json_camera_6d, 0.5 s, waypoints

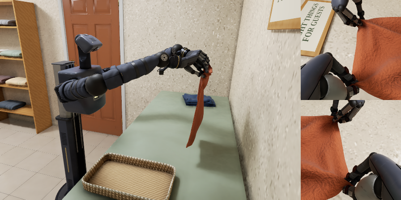R 257 -125 985, 77 64 -3, 57 -67 47, 2, tips 16 37 125, 23 54 127, 5 56 127, -12 47 122, -28 49 109. L 315 -188 1171, 77 64 -2, -4 8 100, 0, tips 16 -37 125, 21 -51 126, 5 -52 125, -12 -47 122, -28 -49 109. Base. Camera 691, 2 -94 -33
{"right": {"position": [0.257, -0.125, 0.985], "rotation": [-0.282, 0.382, 0.880, 0.571, -0.670, 0.474], "gripper": 0.002, "thumb": [0.016, 0.037, 0.125], "index": [0.023, 0.054, 0.127], "middle": [0.005, 0.056, 0.127], "ring": [-0.012, 0.047, 0.122], "little": [-0.028, 0.049, 0.109]}, "left": {"position": [0.315, -0.188, 1.171], "rotation": [-0.637, 0.766, -0.090, -0.039, 0.085, 0.996], "gripper": 0.000, "thumb": [0.016, -0.037, 0.125], "index": [0.021, -0.051, 0.126], "middle": [0.005, -0.052, 0.125], "ring": [-0.012, -0.047, 0.122], "little": [-0.028, -0.049, 0.109]}, "base": [0.000, 0.000, 0.000]}

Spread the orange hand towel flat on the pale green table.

{"right": {"position": [0.261, -0.132, 0.981], "rotation": [-0.268, 0.399, 0.877, 0.561, -0.676, 0.479], "gripper": 0.000, "thumb": [0.019, 0.071, 0.109], "index": [0.019, 0.034, 0.118], "middle": [0.005, 0.044, 0.121], "ring": [-0.012, 0.047, 0.121], "little": [-0.027, 0.049, 0.109]}, "left": {"position": [0.318, -0.196, 1.167], "rotation": [-0.622, 0.777, -0.095, -0.031, 0.097, 0.995], "gripper": 0.000, "thumb": [0.019, -0.071, 0.109], "index": [0.019, -0.031, 0.116], "middle": [0.005, -0.042, 0.120], "ring": [-0.012, -0.047, 0.122], "little": [-0.028, -0.049, 0.109]}, "base": [0.000, 0.000, 0.001]}
